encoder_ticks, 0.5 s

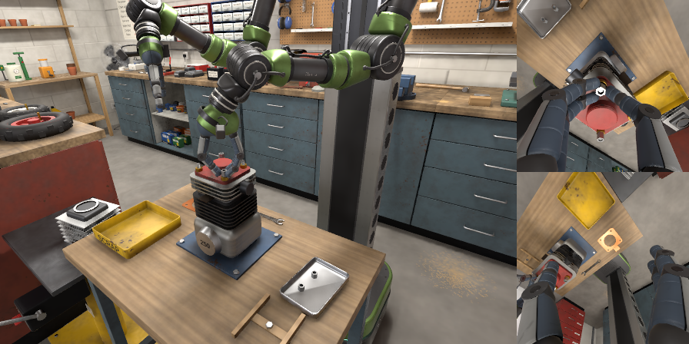R joints 23 15 107 41 -106 121, 535 -335 385, 0 0 -100, -59 -81 0, 126, tips 0 -75 146, 12 74 147, -12 74 147. L joints -27 20 77 15 -60 156, 588 -58 254, 1 0 -100, 68 -74 0, 7, tips 0 11 145, 12 -13 146, -12 -12 146. Torso joints 829. Base. Camera 1027 395 549, -70 -56 -44, -61 79 -4
2305,2218,3270,2510,839,3424,126,0,-75,146,12,74,147,-12,74,147,1746,2275,2930,2217,1368,3822,7,0,11,145,12,-13,146,-12,-12,146,829,0,0,2048

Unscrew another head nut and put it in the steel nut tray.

2304,2219,3269,2510,840,3424,126,0,-75,146,12,74,147,-12,74,147,1795,2386,2756,2497,1022,3071,19,0,18,145,12,-17,146,-12,-17,147,829,0,0,2048
